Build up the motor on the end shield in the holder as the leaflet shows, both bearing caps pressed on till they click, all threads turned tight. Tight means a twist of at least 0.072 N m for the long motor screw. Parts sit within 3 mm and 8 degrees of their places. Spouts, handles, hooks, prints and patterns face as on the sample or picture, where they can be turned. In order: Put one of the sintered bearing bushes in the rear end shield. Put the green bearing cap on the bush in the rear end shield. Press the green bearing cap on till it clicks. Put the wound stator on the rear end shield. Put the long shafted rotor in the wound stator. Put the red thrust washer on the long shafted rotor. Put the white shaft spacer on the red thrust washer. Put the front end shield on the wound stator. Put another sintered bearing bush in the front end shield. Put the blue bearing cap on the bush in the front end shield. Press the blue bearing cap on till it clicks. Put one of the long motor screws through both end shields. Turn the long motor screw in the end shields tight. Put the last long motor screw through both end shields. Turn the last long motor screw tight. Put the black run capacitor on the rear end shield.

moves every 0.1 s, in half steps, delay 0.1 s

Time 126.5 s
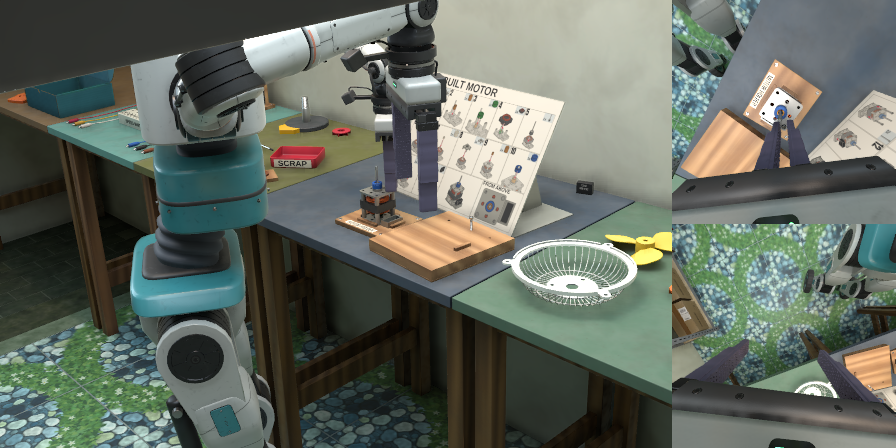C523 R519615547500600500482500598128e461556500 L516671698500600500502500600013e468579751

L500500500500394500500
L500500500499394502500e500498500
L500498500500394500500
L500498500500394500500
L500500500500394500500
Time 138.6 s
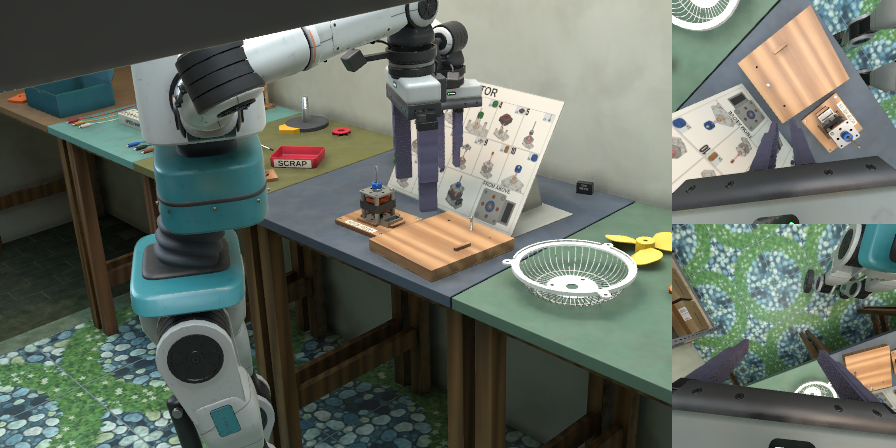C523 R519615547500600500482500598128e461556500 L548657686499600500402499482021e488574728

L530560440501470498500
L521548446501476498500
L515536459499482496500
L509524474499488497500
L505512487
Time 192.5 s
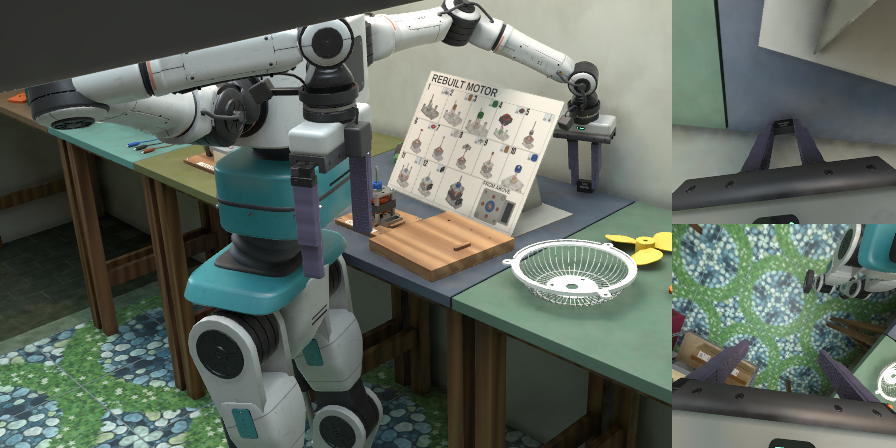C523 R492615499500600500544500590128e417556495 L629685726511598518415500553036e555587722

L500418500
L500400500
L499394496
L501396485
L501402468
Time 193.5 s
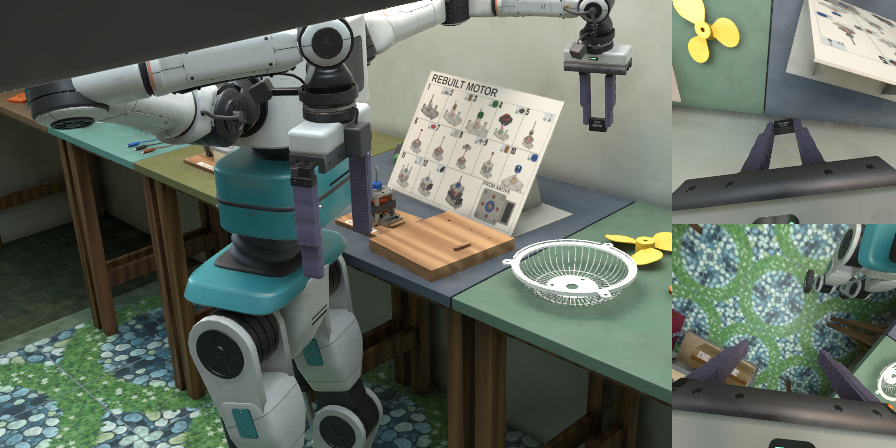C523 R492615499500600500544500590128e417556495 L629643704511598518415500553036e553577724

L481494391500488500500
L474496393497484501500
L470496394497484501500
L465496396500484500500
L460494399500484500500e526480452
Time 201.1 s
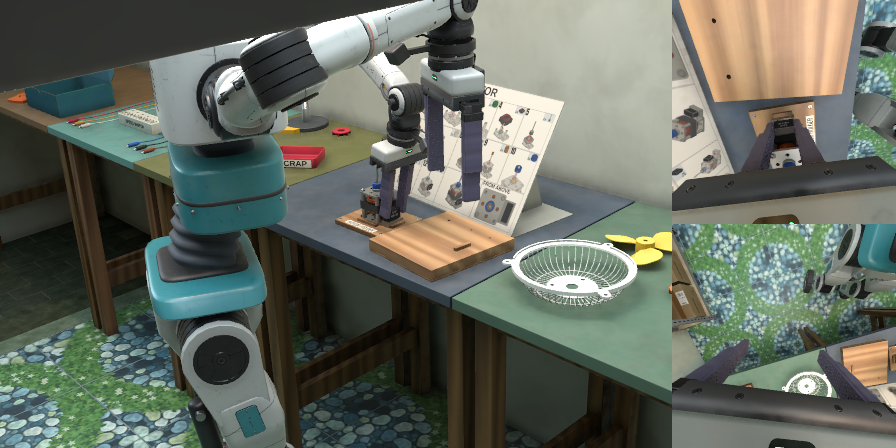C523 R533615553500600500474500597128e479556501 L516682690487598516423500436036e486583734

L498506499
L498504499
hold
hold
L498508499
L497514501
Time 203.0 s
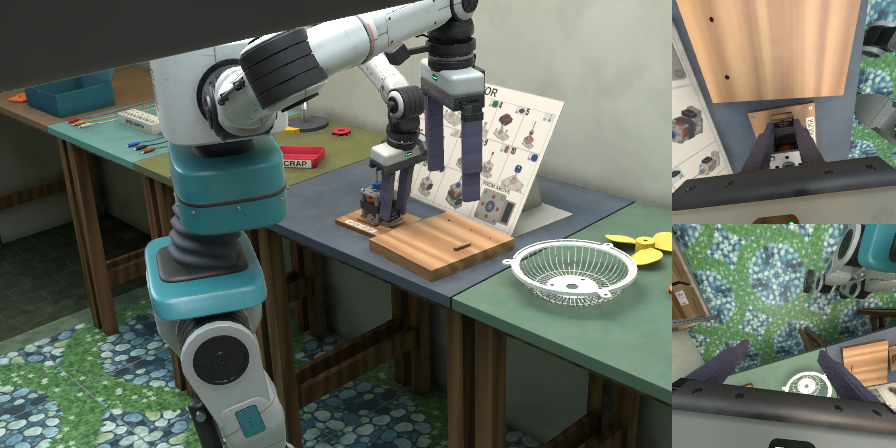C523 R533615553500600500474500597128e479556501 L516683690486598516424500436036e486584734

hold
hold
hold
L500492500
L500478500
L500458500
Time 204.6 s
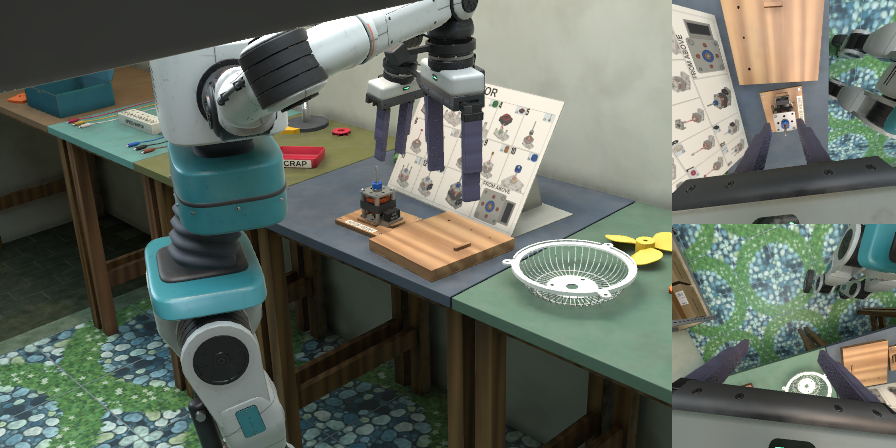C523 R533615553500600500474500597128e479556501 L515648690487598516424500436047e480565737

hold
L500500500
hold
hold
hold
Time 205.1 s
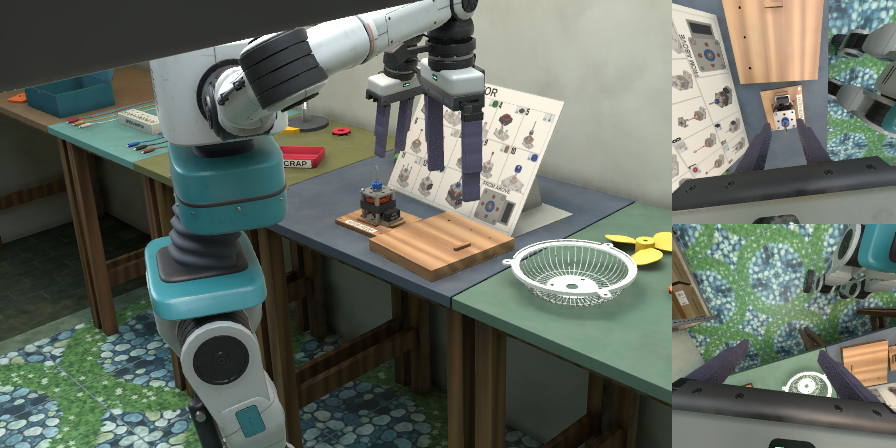C523 R533615553500600500474500597128e479556501 L516647690486598516424500435047e480565737

hold
hold
hold
hold
hold
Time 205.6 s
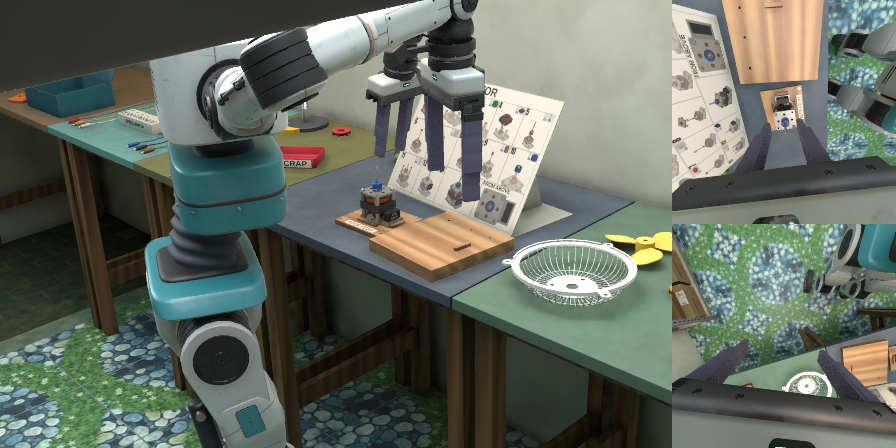C523 R533615553500600500474500597128e479556501 L516647690486598516424500435047e480565737

done
